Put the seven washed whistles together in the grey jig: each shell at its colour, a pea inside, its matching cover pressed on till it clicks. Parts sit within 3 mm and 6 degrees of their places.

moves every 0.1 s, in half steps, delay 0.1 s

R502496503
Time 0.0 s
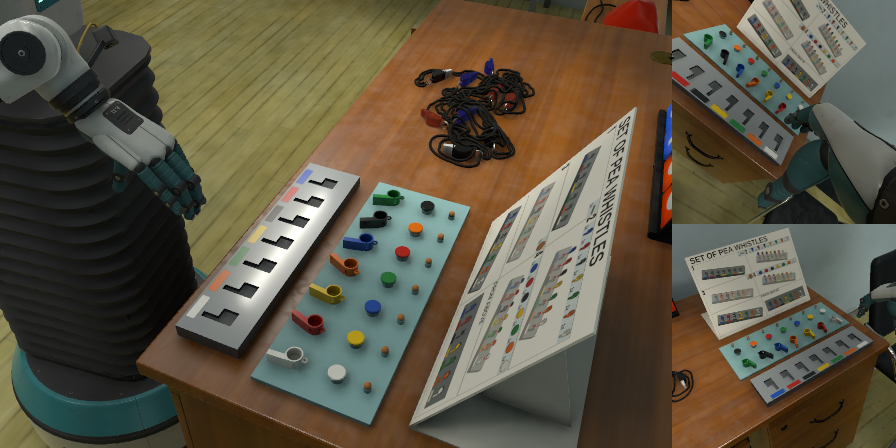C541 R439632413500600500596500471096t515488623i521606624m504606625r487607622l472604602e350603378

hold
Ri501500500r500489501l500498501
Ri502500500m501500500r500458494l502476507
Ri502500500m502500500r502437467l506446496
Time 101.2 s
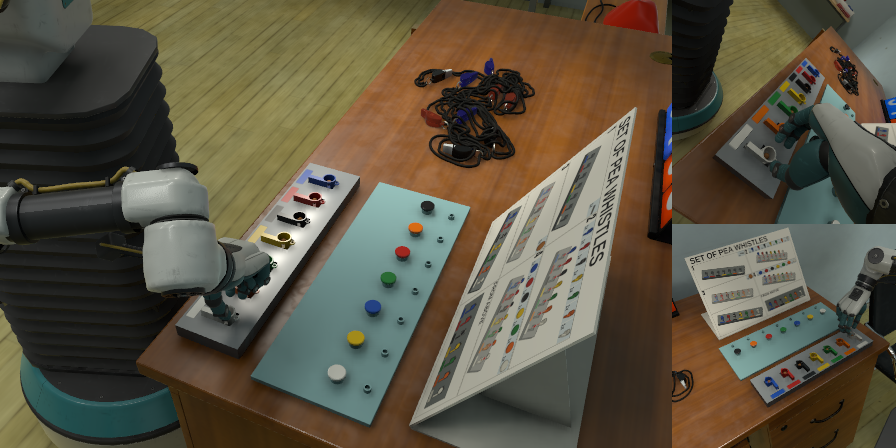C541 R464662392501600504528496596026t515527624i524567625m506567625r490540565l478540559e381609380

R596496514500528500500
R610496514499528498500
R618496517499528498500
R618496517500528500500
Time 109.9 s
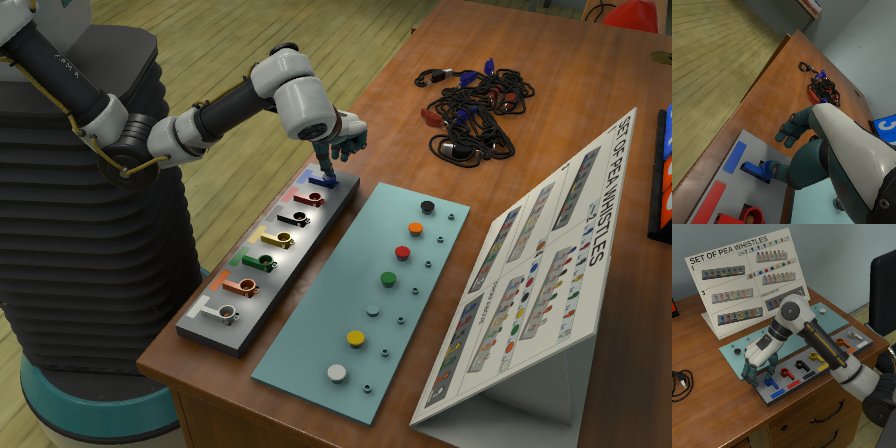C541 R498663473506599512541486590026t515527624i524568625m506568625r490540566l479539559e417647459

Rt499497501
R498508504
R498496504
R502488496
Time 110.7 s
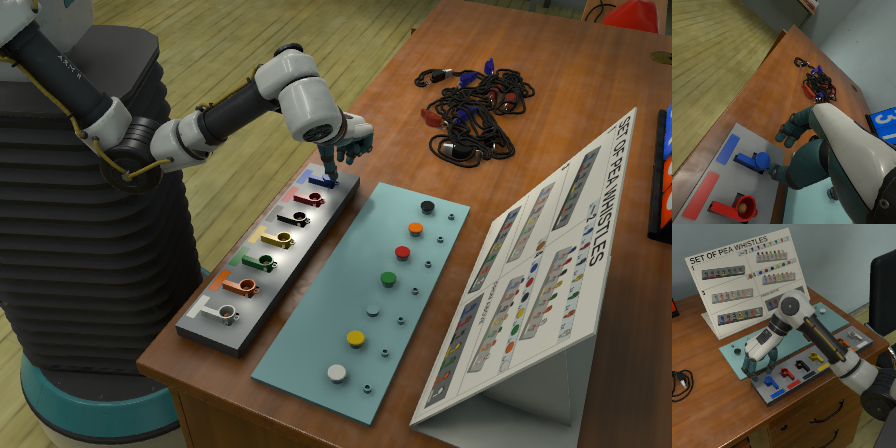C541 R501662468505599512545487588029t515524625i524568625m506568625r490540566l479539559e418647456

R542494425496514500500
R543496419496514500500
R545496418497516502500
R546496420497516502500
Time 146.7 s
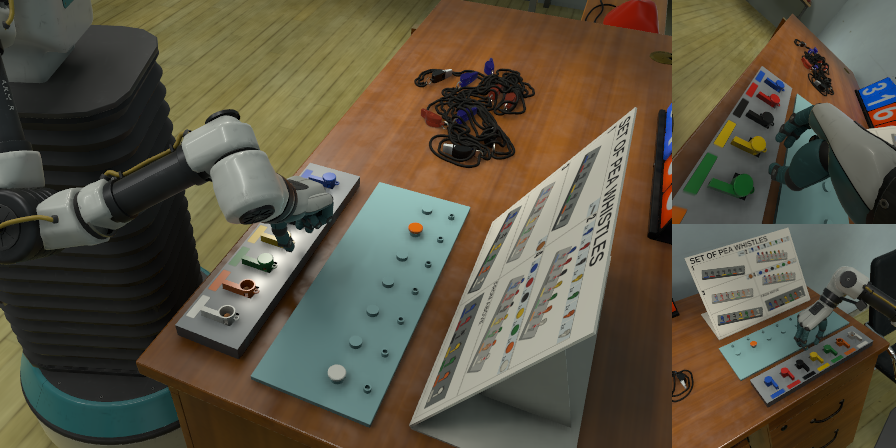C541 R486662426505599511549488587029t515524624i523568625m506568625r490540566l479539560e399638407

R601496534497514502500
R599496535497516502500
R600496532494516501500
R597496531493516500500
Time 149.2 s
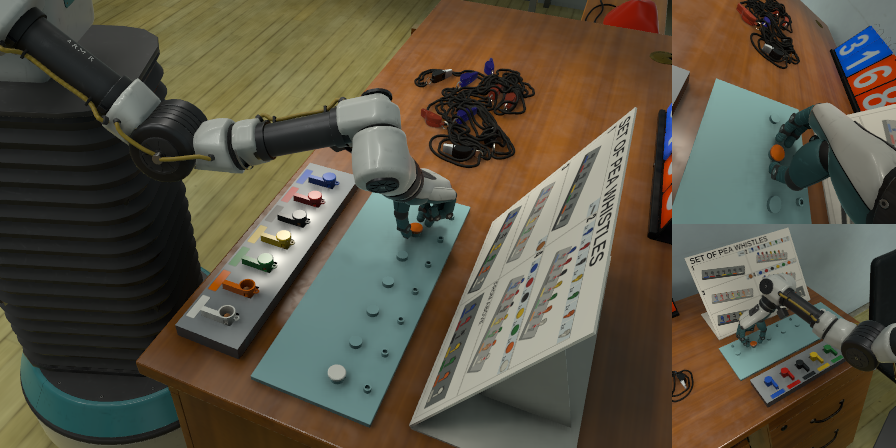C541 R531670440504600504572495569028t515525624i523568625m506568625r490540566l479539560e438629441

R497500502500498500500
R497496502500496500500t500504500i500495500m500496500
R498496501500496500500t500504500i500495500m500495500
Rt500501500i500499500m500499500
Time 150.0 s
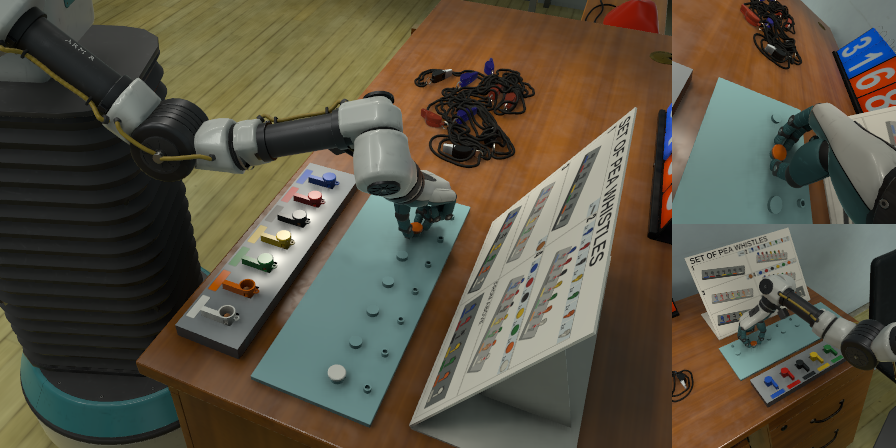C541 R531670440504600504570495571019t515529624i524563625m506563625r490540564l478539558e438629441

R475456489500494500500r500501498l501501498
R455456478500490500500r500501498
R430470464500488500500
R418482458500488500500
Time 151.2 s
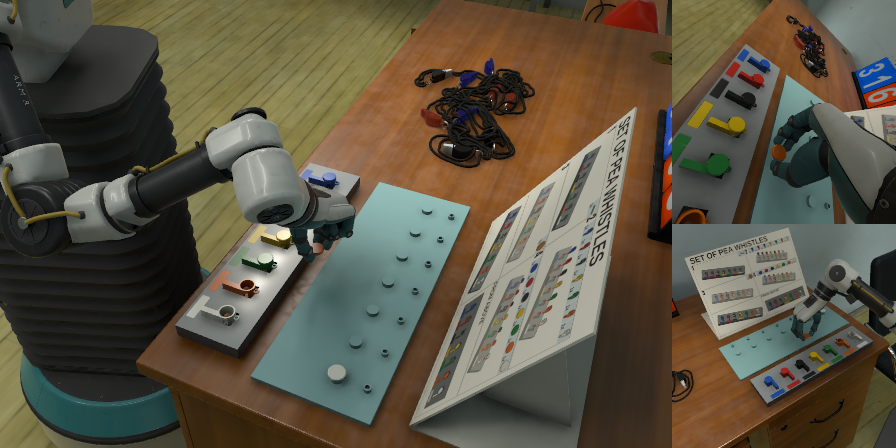C541 R489661417503600504553495584018t515529624i524562626m506562625r490541561l479540556e404637408

R413498454501488502500
R418496458503488501500
R432500466502488499500
R449504476500490500500
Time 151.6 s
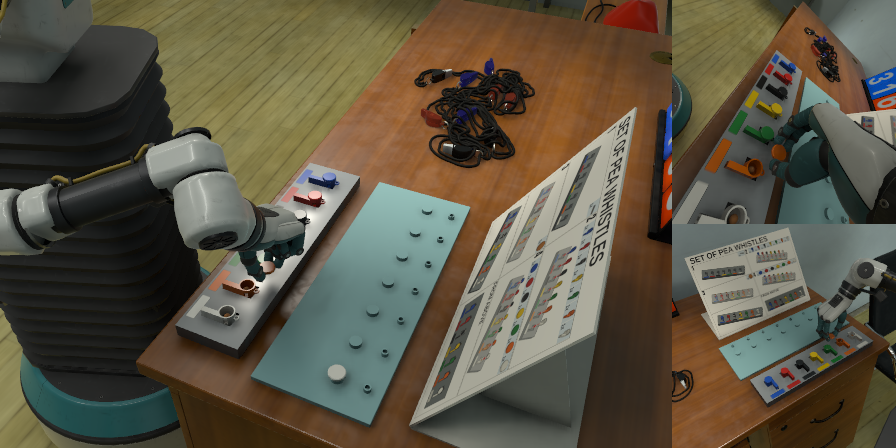C541 R472662408502600504546495589018t516529625i524562625m506562625r490541561l479540555e385623388

R471508487501492502500
R484508493501494502500
R494504497
R495502499
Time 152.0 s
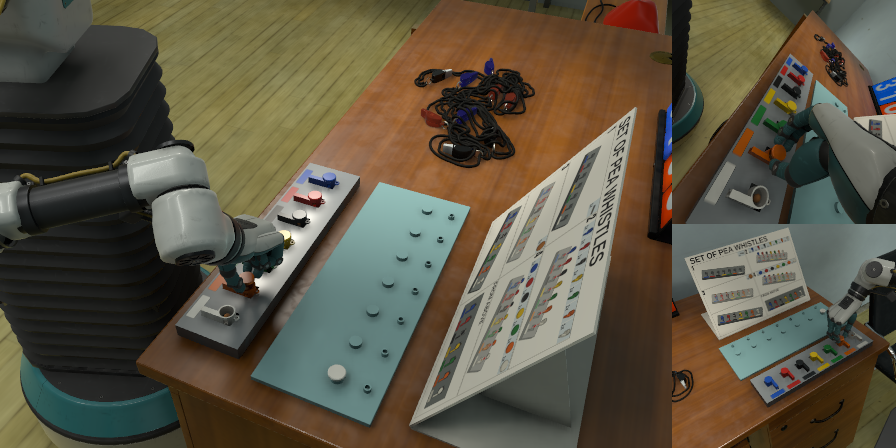C541 R466664405502600505541495591018t516529625i524562625m506562625r490541561l479540555e379613382

hold
R498498501t499505499m500499500
hold
hold
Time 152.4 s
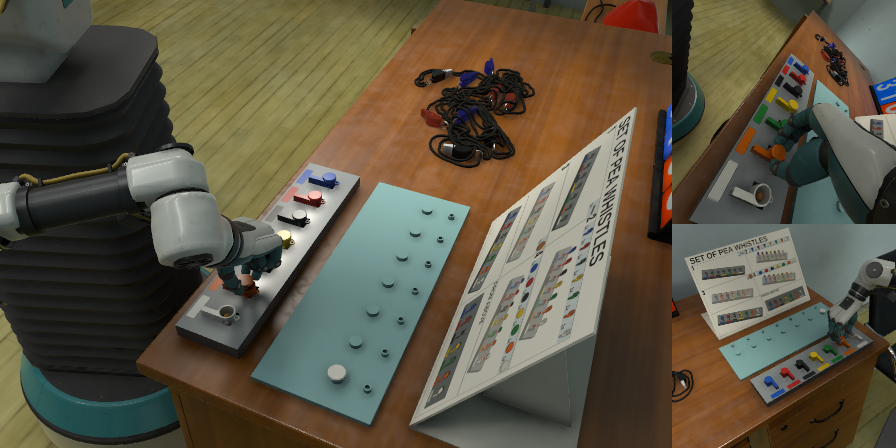C541 R466664404502600505541495591018t516529625i524562625m506562625r490541561l479540555e379613382

hold
R500498504
R502500503
R502502503
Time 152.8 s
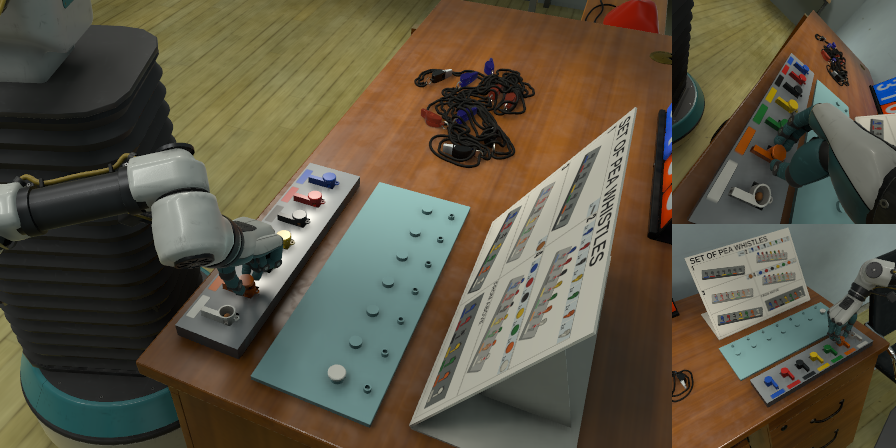C541 R466664405502600505541495591018t515529624i524562625m506562626r490541561l479540555e379613382

R501502502
R499502503
R499502503t501504499
Rt500501500i500499500m500499500
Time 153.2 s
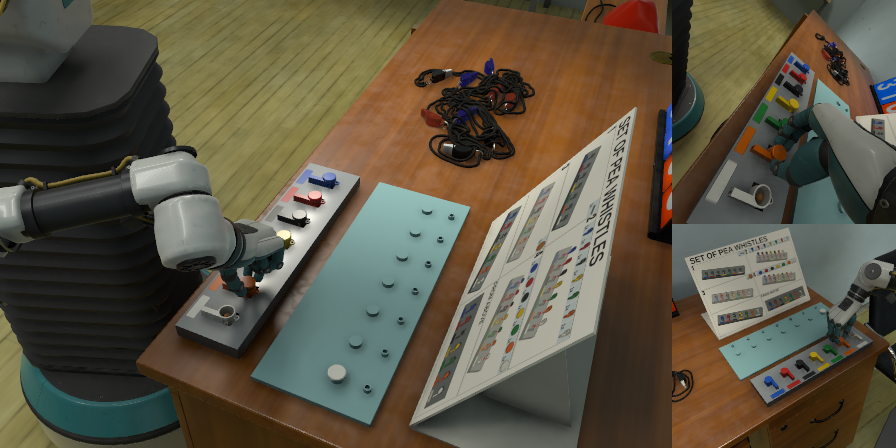C541 R467665405502600505541495591018t515529624i524562625m506562626r490541561l479540555e379615383

Rt500499500i500501500m500501500
R498494501t500497500i500503500m500504500
R498492501t500495500i500505500m500505500
R499480503t500496500
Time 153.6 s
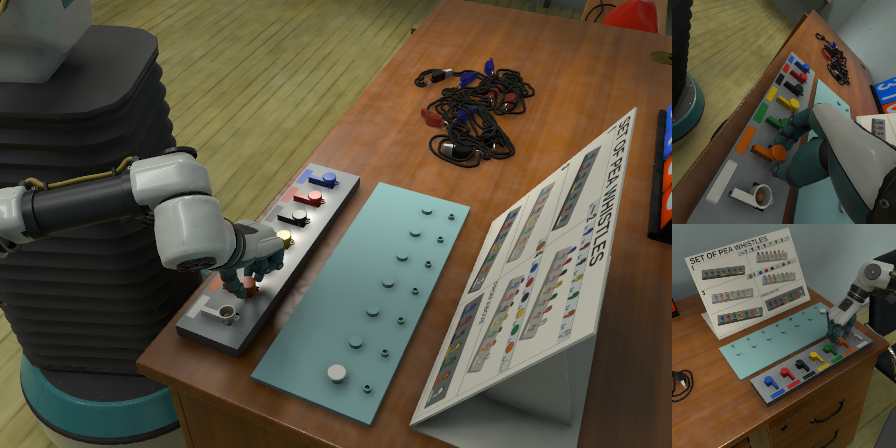C541 R467665405502600505541495591022t515527625i524564625m506564626r490541561l479540555e379615383

R500470504t500499500i500503500m500503500r500500502l500500502
R503470512505500497500l500499503
R506480522509500495500
R508490525510500494500r500500502l500499502
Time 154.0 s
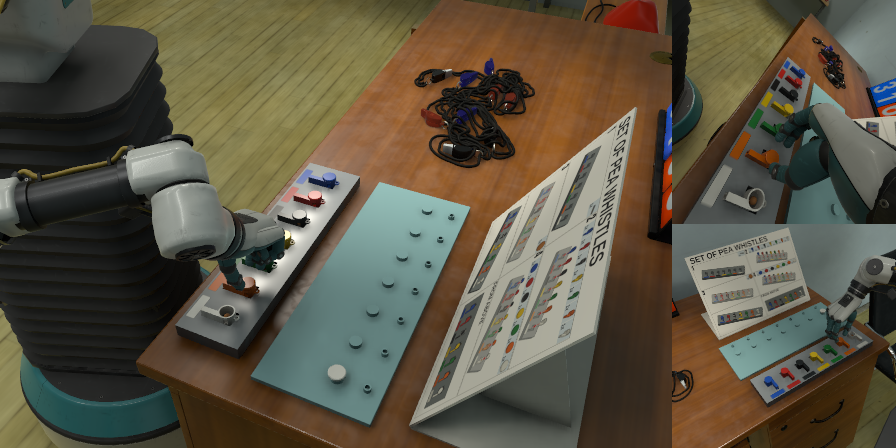C541 R467661406503600507541493591028t515525625i524568625m506568626r490541563l478539557e379612381

R507496524510500494500r500500502l500500502
R505498516r500500502
hold
Rr500499501
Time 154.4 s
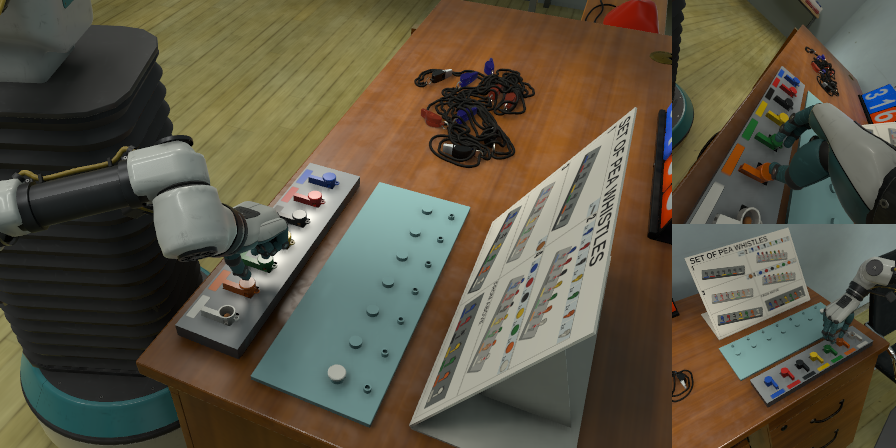C541 R469661410506599512541486590028t515525625i524568625m506568626r490541565l478539559e379613382

Rr500499501
hold
R499500503
R499504503
R499510503
R498514501
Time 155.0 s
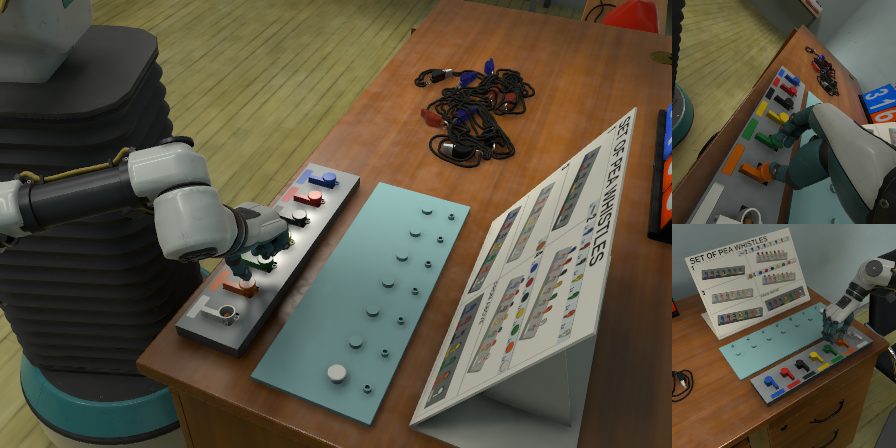C541 R469661410506599512541486590028t515525625i524568625m506568626r490540566l478539559e379614382

R498514501
R498516501
R501516502
hold
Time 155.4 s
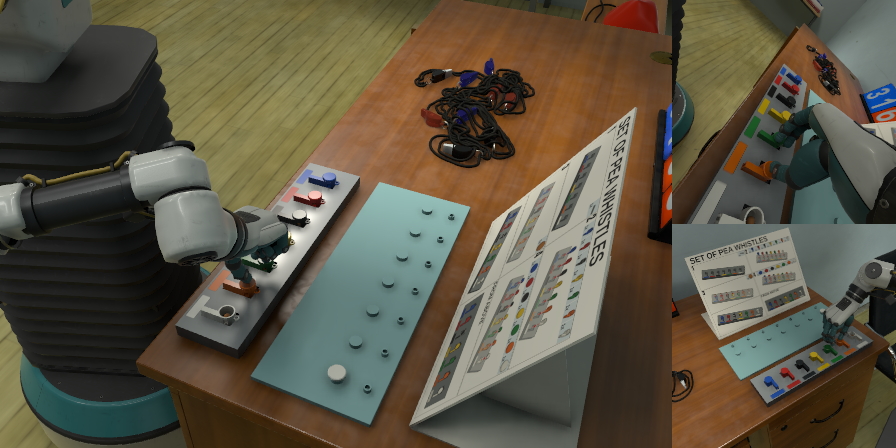C541 R468663410506599512541487590027t515526624i524568625m506568626r490540566l478539559e379616383

hold
hold
Rt499497501
hold
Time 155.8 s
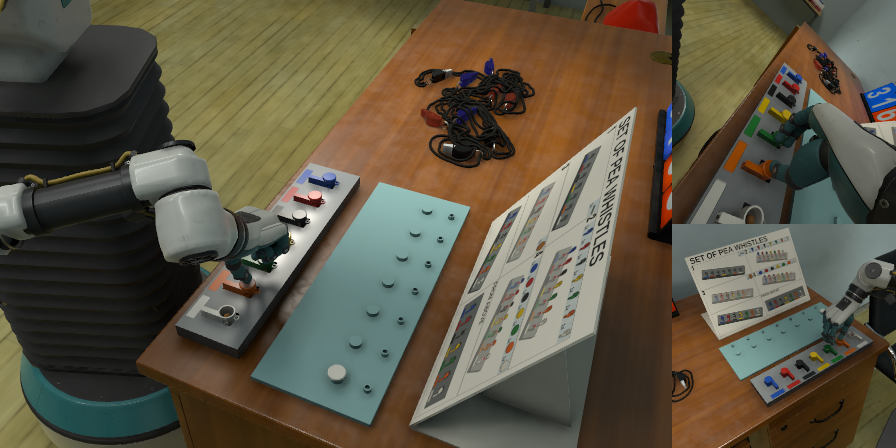C541 R468663409506599511541488590026t516527624i524568625m506568626r490540566l478539559e380616384

hold
Rt499496501
hold
hold
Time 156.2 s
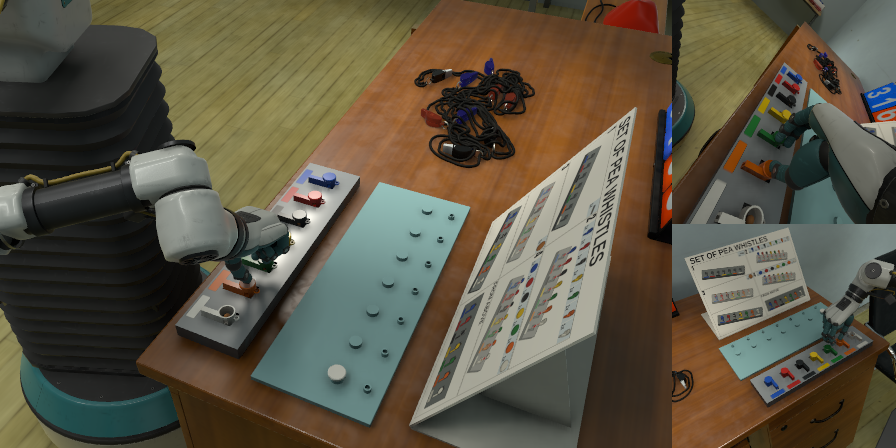C541 R468663409506599511541488590026t516527624i524568625m506568626r490540566l478539559e380616384

hold
R499500503t498496502
R501488502504502500500t498495502
R510486489502510499500
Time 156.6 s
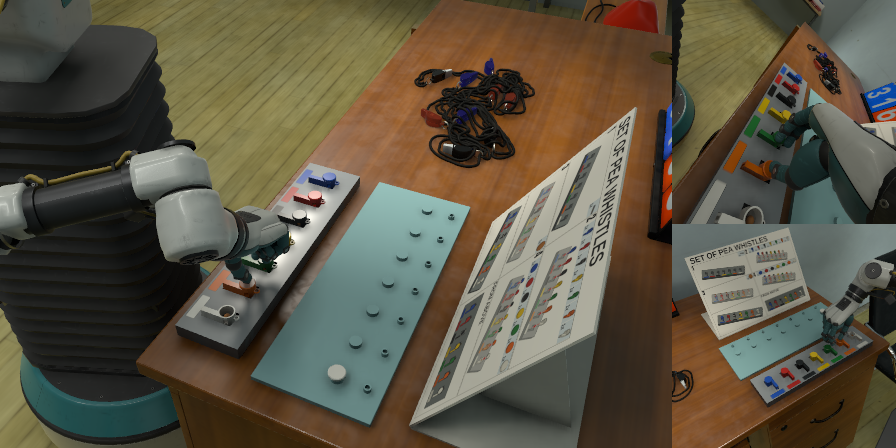C541 R468663410505599511541488590027t515526624i524568625m506568626r490540566l478539559e380616383

R521490476500518500500t500499500
R531496459498526501500t501502499
R542496445497532502500t501503499
R554496429497534502500
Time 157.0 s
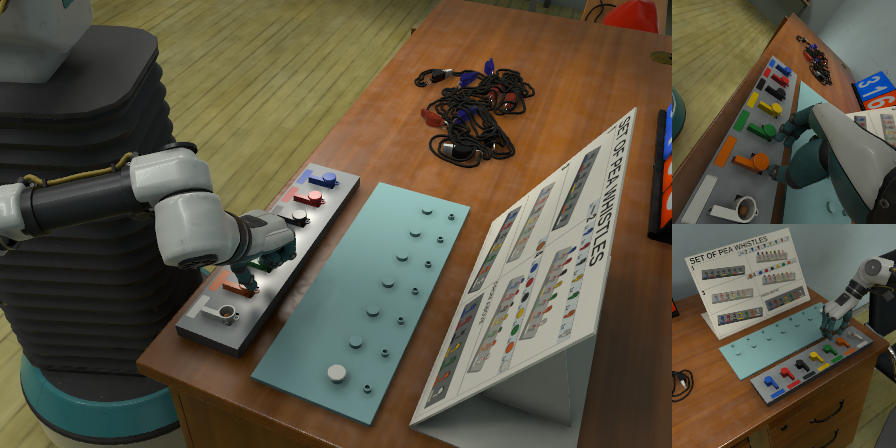C541 R472661405506599511551487585030t514523625i524568625m506568626r490540566l478539559e380614383

R561496418498534504500
R565498413498534504500
R565498413495534503500
R563498417495534503500
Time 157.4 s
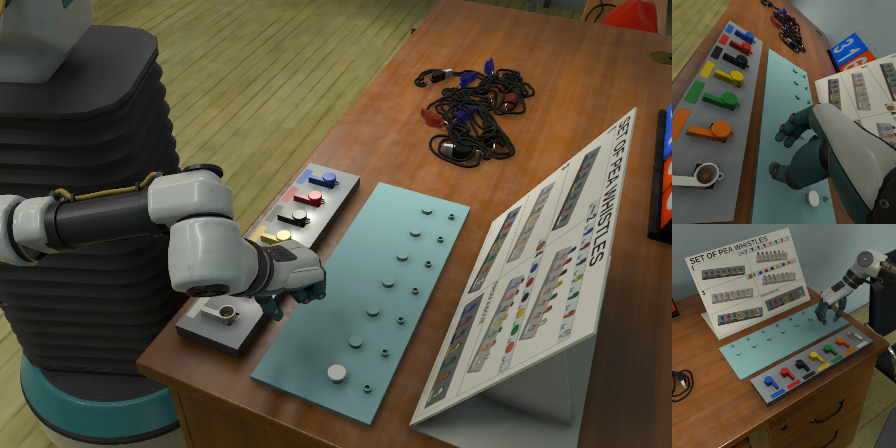C541 R484661389506599508570490571028t515525625i524568625m506568626r490540566l478539559e390620387

R558498425495534503500
R545506442495532503500
R531512459494530501500
R518516476496522500500
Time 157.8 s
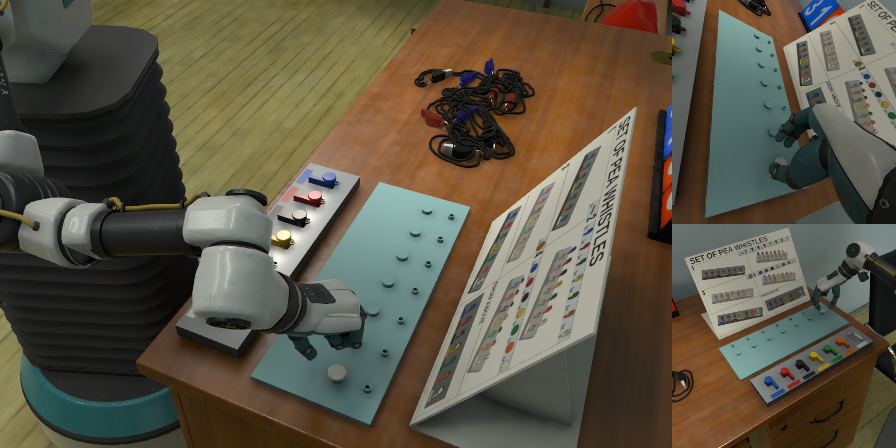C541 R496662373505600505584493553028t515525625i524568625m506568626r490540566l478539559e404622393

R507512489496516500500
R501506497
hold
hold
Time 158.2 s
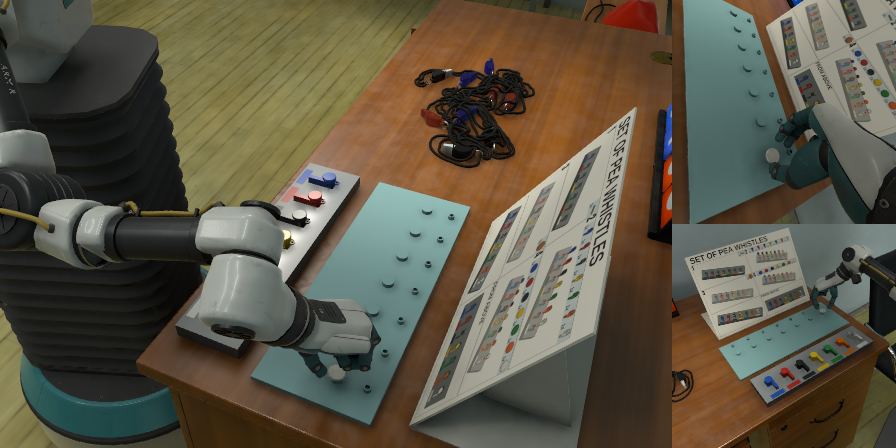C541 R499665369504600502590495543028t515525625i524568625m506568626r490540566l478539559e406623395

R498496501
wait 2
R498504504500502500500
R498514504500504500500
R498518504500504500500
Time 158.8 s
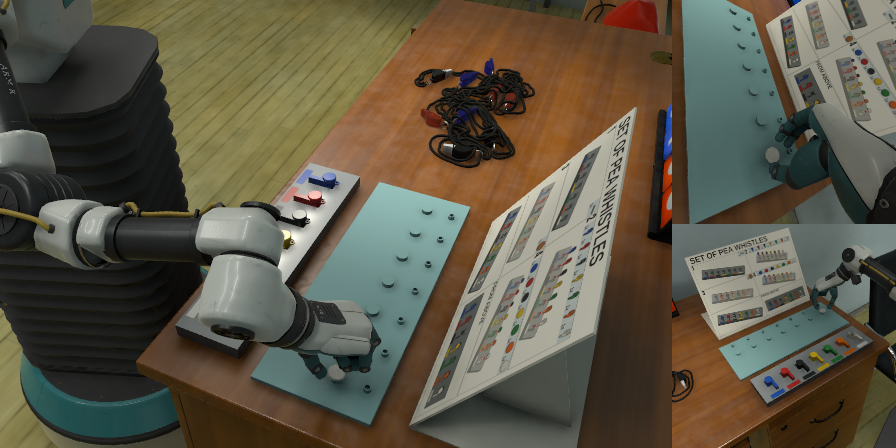C541 R499666369504600502590495543028t515525625i524568625m506568626r490540566l478539559e406623395

R498514501
R498508501
R498504501t500506500i500495500m500494500
R497500502500498500500
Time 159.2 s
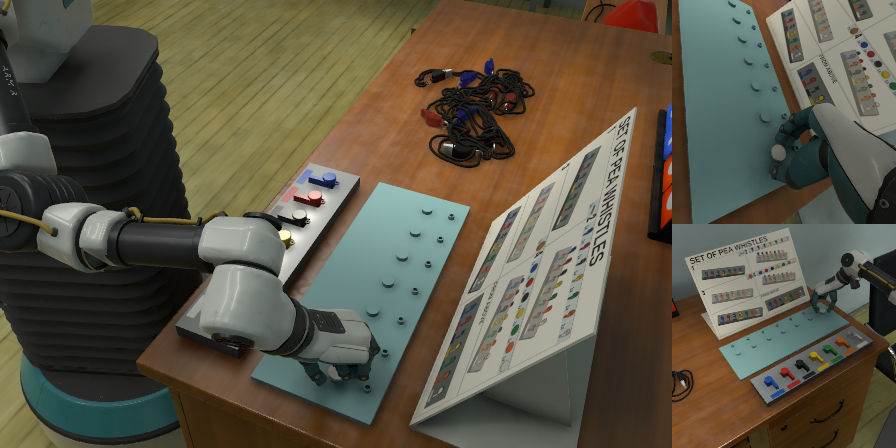C541 R499670369504600502591495541028t515525625i524568625m506568626r490540566l478539559e406625396

R497496502500496500500t500506500i500494500m500494500
Rt500502499i500499499m500498499l501500500
Rt501505498i499498499m500498498r500500499l501500499
Rr500500497l501500498
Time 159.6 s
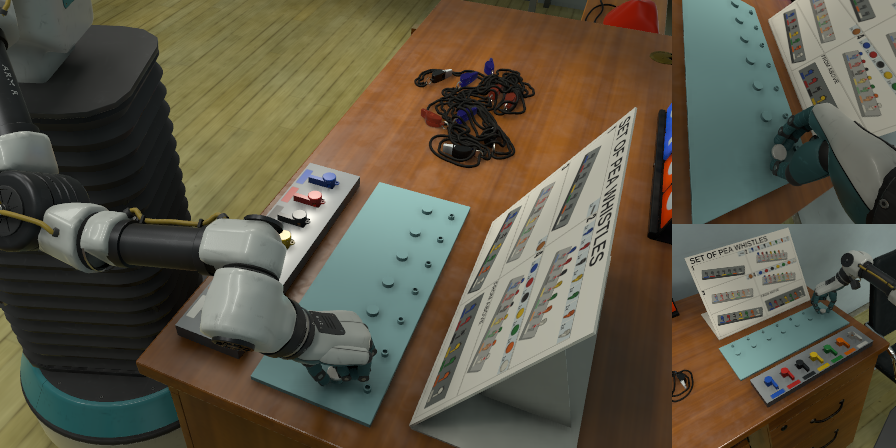C541 R498670369504600502590495543019t515529625i524563626m506563626r490540566l478539559e407624396

R499494503t500506499i499497500m500498500l500500497
R498482504500498500500t500505499r500500497
R494468506500494500500r500501498l500501498
R479458512500482500500
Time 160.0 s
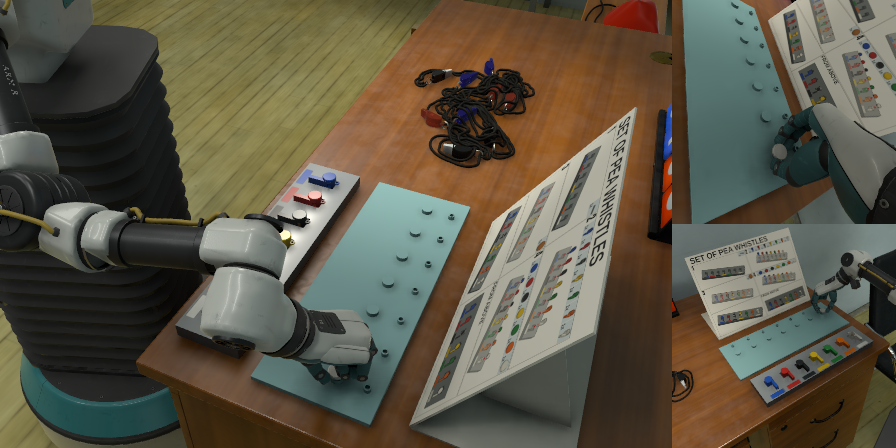C541 R499669370504600502590495543018t515530624i524564626m507563626r490540563l479539557e407624396

R460458523500472500500
R443468533500466500500
R431480540500464500500
R426490543502464499500
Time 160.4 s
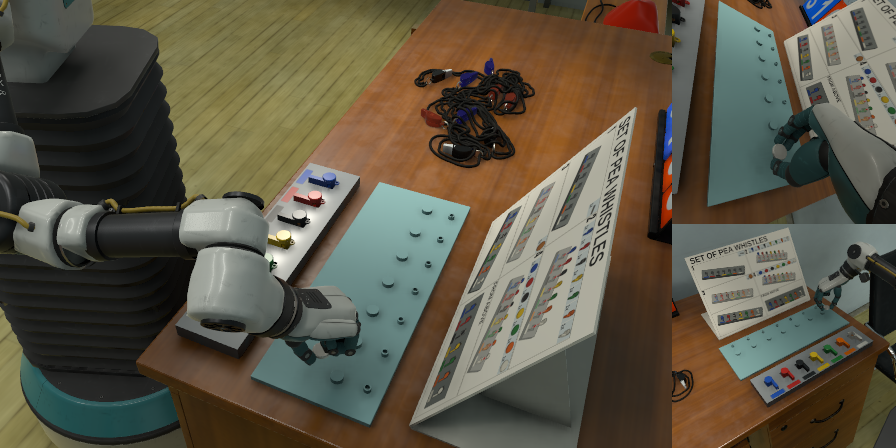C541 R492662373504600503582495557018t515530624i524564626m507563626r490541562l479540555e400621391

R426494543502464499500
R427496545501464502500
R427498545501464502500
R428498544501464502500
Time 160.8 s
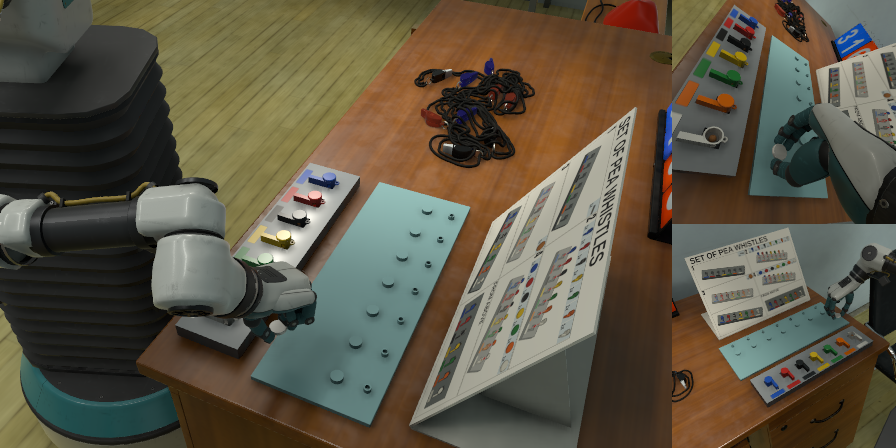C541 R478661382504600503565495576018t515530624i524564626m507563626r490541562l479540555e386614383

R432498542503464501500
R442500536502466499500
R453504527500470500500
R471508517500476500500t500504499i500497499m500497499r500500499
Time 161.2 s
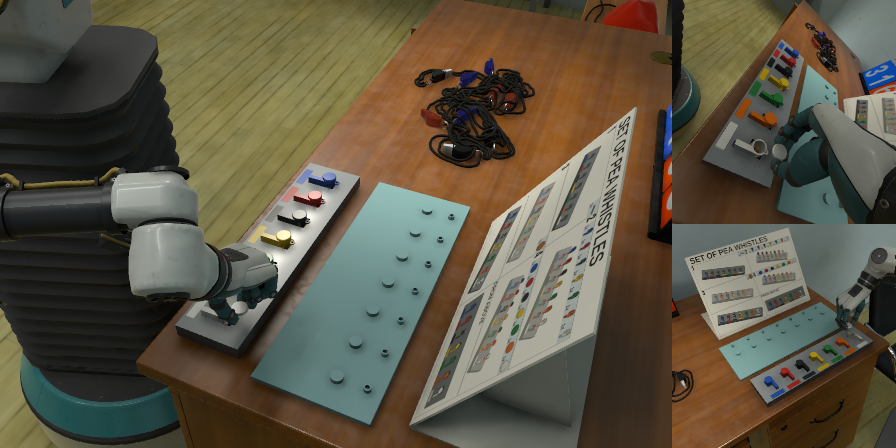C541 R465662390502600504545495589018t515530624i524564626m507563626r490541562l479540555e378602377

R485508511501484502500
R492506507
hold
R497498502
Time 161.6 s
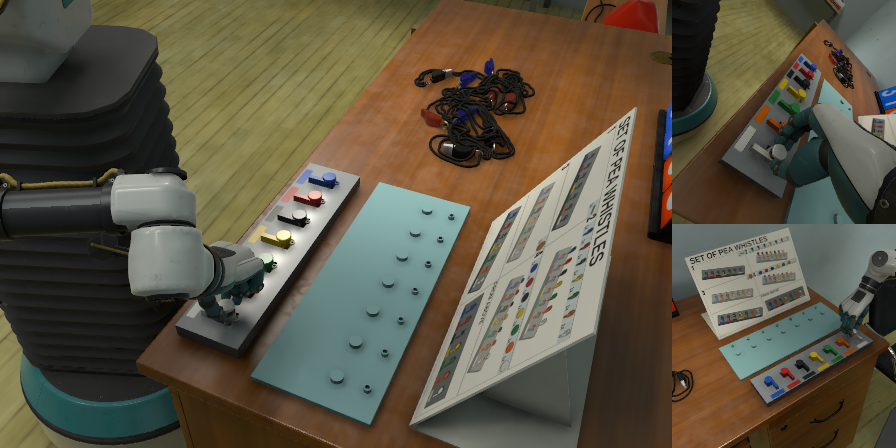C541 R461664392502600505533495594018t515530624i524563625m507562626r490541561l479540555e378603378

hold
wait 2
R499500503
R501502502
R501504502
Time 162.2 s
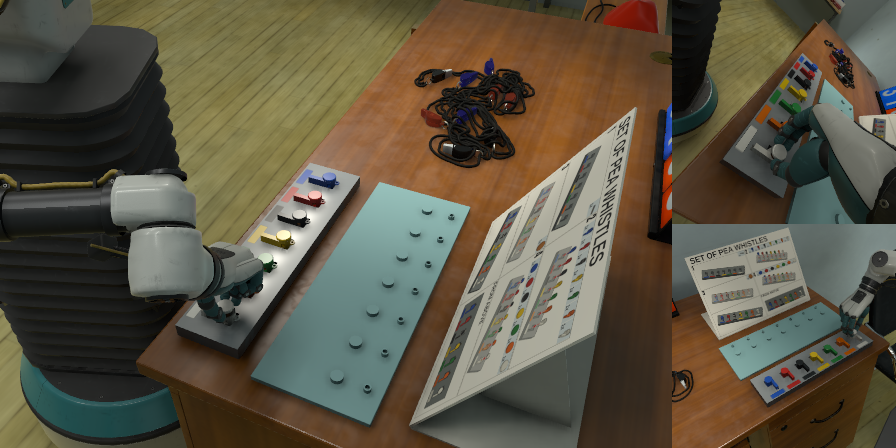C541 R460664392501600505533495594018t515530624i524563625m507562626r490541561l479540555e377604378

R498502501
R497502502
R498502501t500503499i500498499m500498499
Rt500501500i500499500m500499500
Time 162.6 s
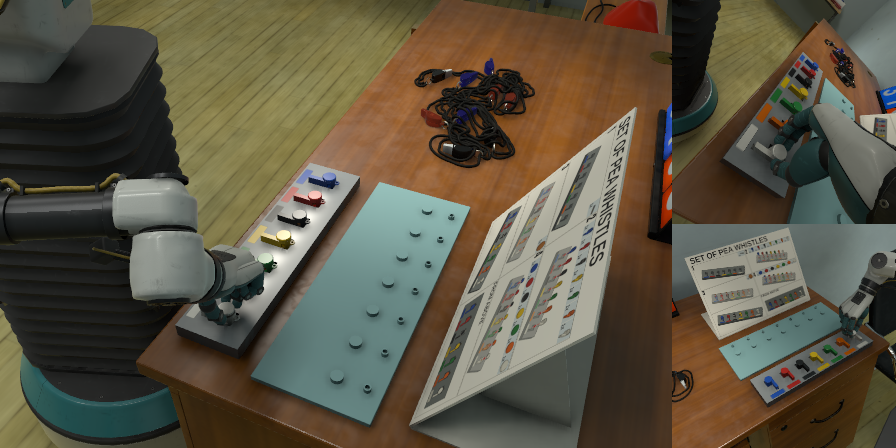C541 R461665392501600505534495594018t515530624i524563625m507562626r490541561l479540555e378605378

Rt500499500i500501500m500501500
R499494503t500497500i500504500m500504500
R499492503t500496500i500505500m500505500
R499480503
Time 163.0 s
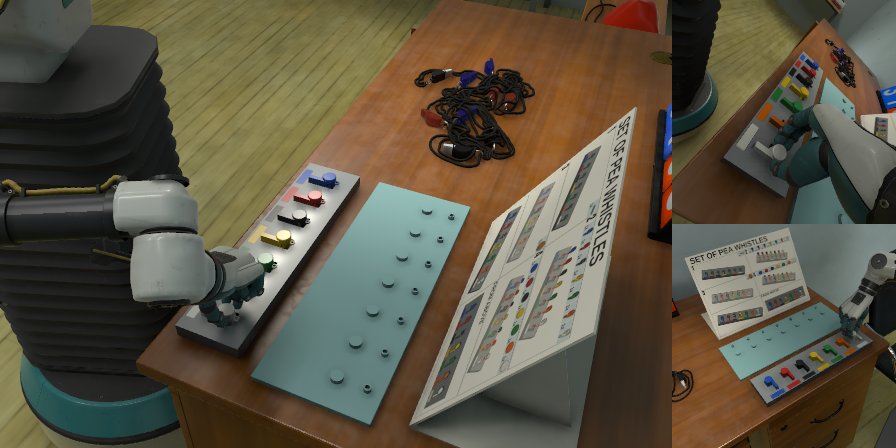C541 R461666392501600505533495594021t515528624i524564625m507564626r490541561l479540555e378606378

R498470504502500499500m500503500r500500502l500500502
R501470513505500497500r500499503
R504478523509500495500
R506488526511500496500r500500502l500500502
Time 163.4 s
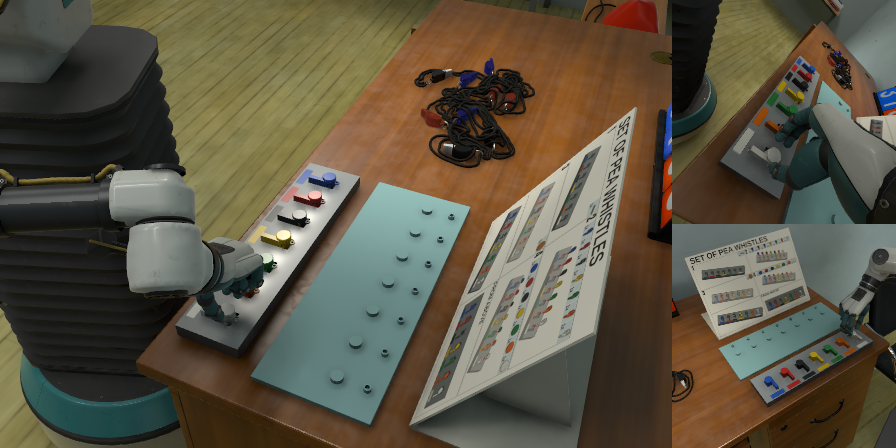C541 R461662393502600506533493594028t515525624i524568625m507568626r490540563l479540557e377601377

R507494524511500496500r500500502
R505498516
Rl500499501
Rr500500501
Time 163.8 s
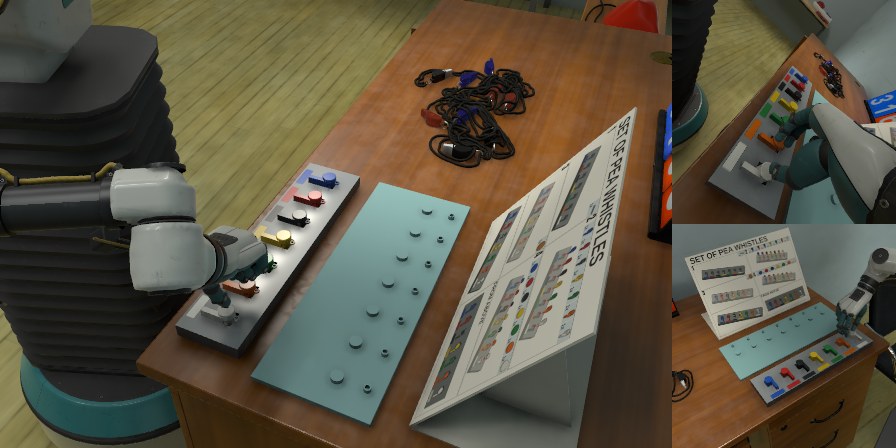C541 R462661397505599513533486593028t514525624i524568625m507569626r490540565l478540559e378602377

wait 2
R497504502
R497510502
R497514502
R499512503
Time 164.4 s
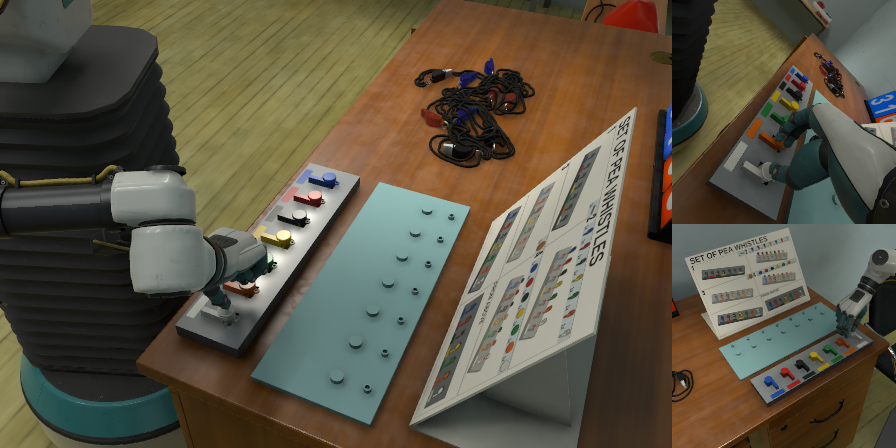C541 R462662397505599513533486593028t514525624i524568625m507569626r490540566l478539559e377603377

R499514503
R499516503
R499516503
Rt500499501
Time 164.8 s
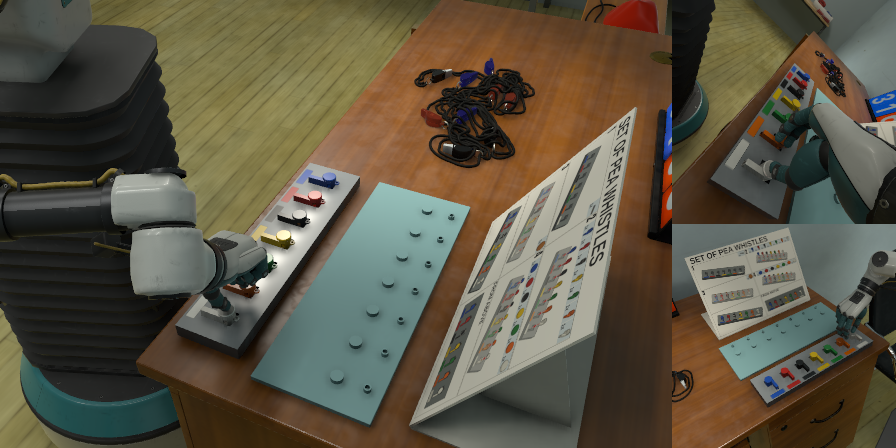C541 R462663397505599512533487593027t515526624i524568625m507569626r490540566l478539559e378605378

hold
Rt500498501
hold
R499508505t500497501
R499494505
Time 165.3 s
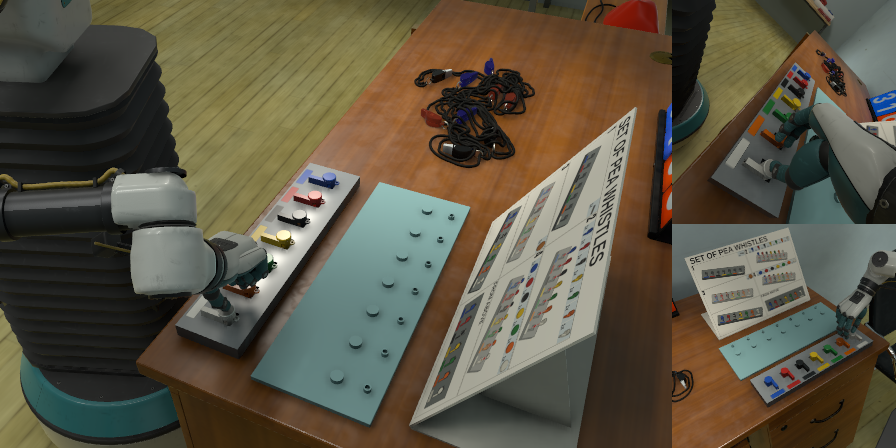C541 R462663397505599511533488594026t515527624i524568625m507569626r490540566l478539559e378605378

R501478506503500501500
R502464503498500501500
R505440504492500502500t500488500i499512500m500511500
R508414502486500504500t500487500i499513500m500513500
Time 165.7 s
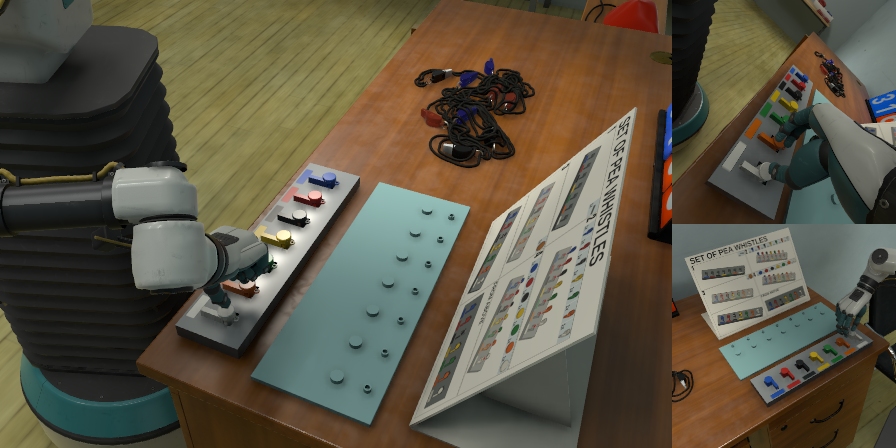C541 R462660397504599512533488594029t515524625i524568625m507569626r490540566l478539559e378601377

R514400501484500505500
R516402500485500506500i500504500
R512428500491500505500
R505462501
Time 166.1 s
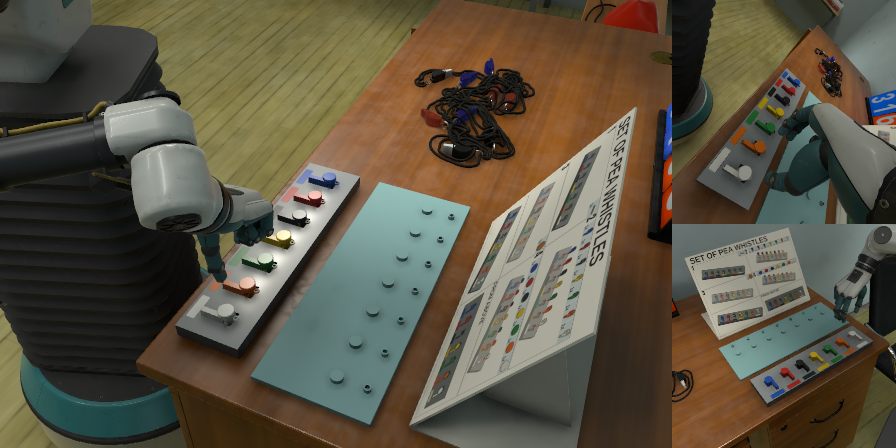C541 R465642397501600502533498594054t515512625i523581626m507581626r490540566l478539559e380593374

hold
hold
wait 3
R499498503
hold
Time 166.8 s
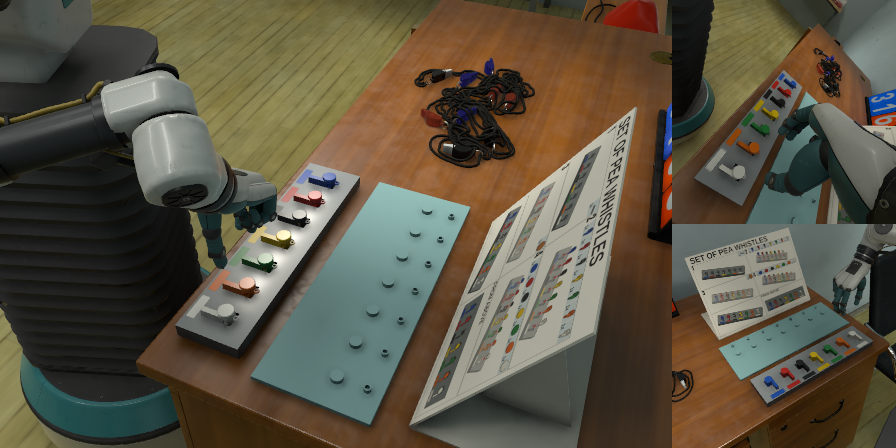C541 R466638396500600500533500594055t515511625i523581626m507581626r490540566l478539559e382594375

hold
hold
hold
hold
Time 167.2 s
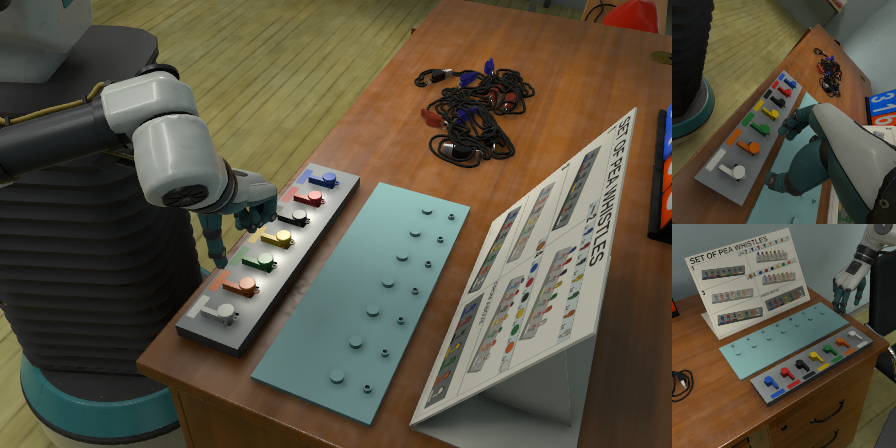C541 R466638396500600500533500594055t515511625i523581626m507581626r490540566l478539559e382594375

hold
hold
hold
hold
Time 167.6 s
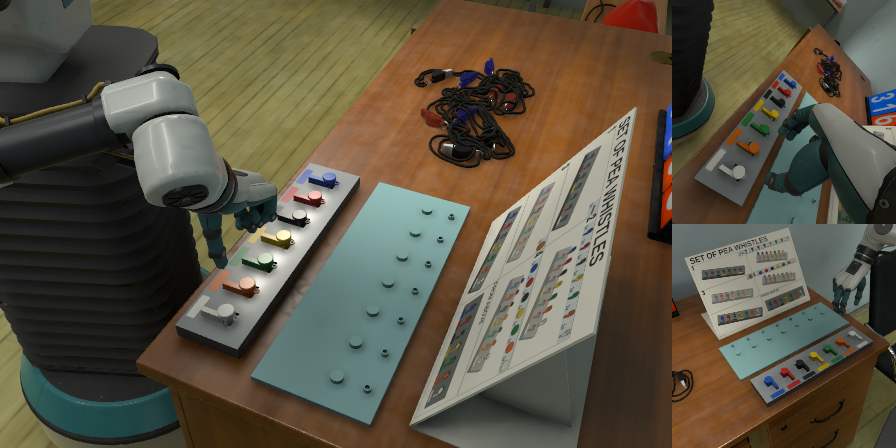C541 R466638396500600500533500594055t515511625i523581626m507581626r490540566l478539559e382594375

done
